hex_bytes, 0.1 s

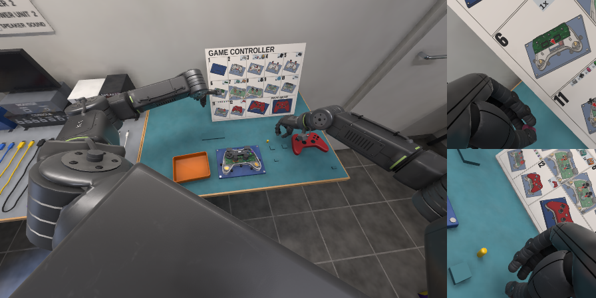R 247 514 385, 0 100 -1, -60 0 80, 9, tips 12 28 104, 20 50 105, 6 50 105, -8 33 56, -18 33 50. L -93 479 532, -1 100 2, 12 2 -99, 2, tips 13 -32 104, 20 -46 105, 5 -48 105, -8 -34 53, -18 -33 49. Base. Head 29 59. Camera 566, 0 86 52, 100 0 0

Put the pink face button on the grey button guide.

800800800800800800E2E8008008008008008008008008008008008008008008008A28EE7FA7F7806806FFF800800800800800800800800800800800800800800800800800800800800
